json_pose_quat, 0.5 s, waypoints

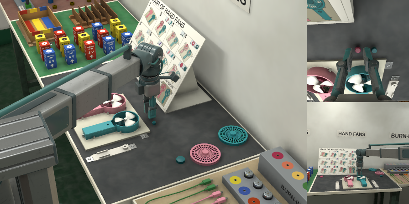R 472 -612 32, 0 0 -100, -100 0 0, 23. Camera -844 -40 1084, 75 -33 -58, -41 -91 -1
{"arm": {"position": [0.472, -0.612, 0.032], "rotation": [0.002, -0.707, 0.707, -0.001], "gripper": 0.023}}

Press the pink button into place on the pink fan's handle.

{"arm": {"position": [0.472, -0.612, 0.022]}}
